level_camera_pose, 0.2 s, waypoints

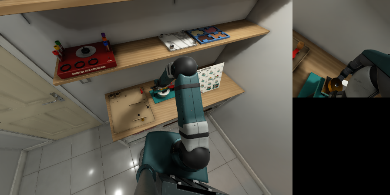R 98 788 606, 0 100 0, -13 0 99, 12, tips 15 28 125, 17 65 125, 7 44 70. Base. Head 10 58. Camera 963, 0 85 53, 100 0 0
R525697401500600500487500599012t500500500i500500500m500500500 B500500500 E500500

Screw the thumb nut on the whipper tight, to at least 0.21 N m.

Rt502497500i498504500m500500499 E501500
